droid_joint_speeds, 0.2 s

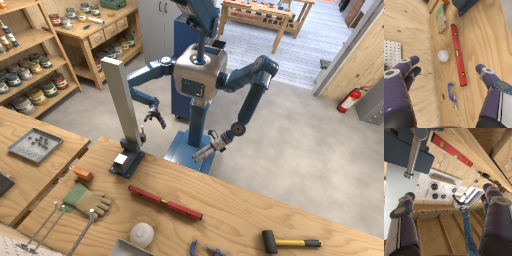R joints 85 38 131 101 -110 15, 376 -191 121, 86 51 5, -41 74 -53, 126, tips 0 -75 146, 12 74 147, -12 74 147. L joints 153 27 106 55 -28 -92, 638 212 311, 55 -57 -60, -63 18 -75, 109, tips 0 64 145, 12 -62 146, -12 -62 146. Torso joints 829. Camera 1133 288 1098, -63 -17 -75, -34 94 7

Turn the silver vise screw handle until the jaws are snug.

[-0.03, -0.86, 0.18, 1.23, -0.17, 0.81, 0.00, 0.000, 0.000, 0.000, 0.000, 0.000, 0.000, 0.000, 0.000, 0.000, 0.00, 0.00, 0.00, 0.00, 0.00, 0.00, 0.14, 0.000, 0.000, 0.000, 0.000, 0.000, 0.000, 0.000, 0.000, 0.000, 0.000]
